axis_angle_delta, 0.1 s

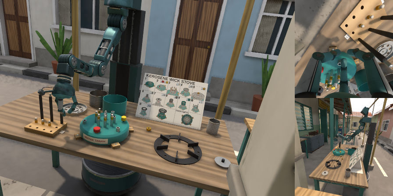R 594 10 138, -13 -6 -99, -93 -33 14, 21, tips 0 -19 153, 16 9 153, -16 9 152. Base. Camera 1309 621 595, -89 -26 -36, -32 94 12

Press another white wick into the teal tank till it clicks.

position: 2.3 -5.3 -1.3; rotation: 0.01 -0.05 -1.00 9.2; gripper: 2.1; thumb: 0.0 0.0 0.0; index: 0.0 0.0 0.0; middle: 0.0 0.0 0.0
base: 0.0 0.0 0.0
